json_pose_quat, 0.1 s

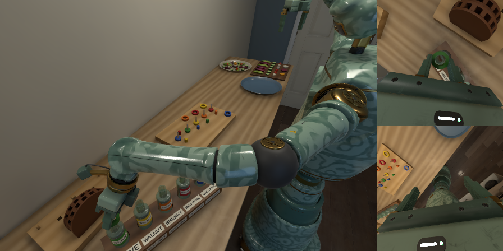R 310 -302 461, 0 0 -100, -56 -83 0, 110. L 445 738 165, 17 38 -91, 42 -86 -28, 38. Base. Camera 131 814 653, 47 -64 -61, -82 -58 -2
{"right": {"position": [0.310, -0.302, 0.461], "rotation": [0.001, -0.956, 0.293, 0.000], "gripper": 0.110}, "left": {"position": [0.445, 0.738, 0.165], "rotation": [0.170, -0.957, -0.199, -0.127], "gripper": 0.038}, "base": [0.000, 0.000, 0.000]}

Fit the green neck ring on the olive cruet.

{"left": {"position": [0.443, 0.742, 0.164], "rotation": [0.166, -0.957, -0.200, -0.127], "gripper": 0.028}}
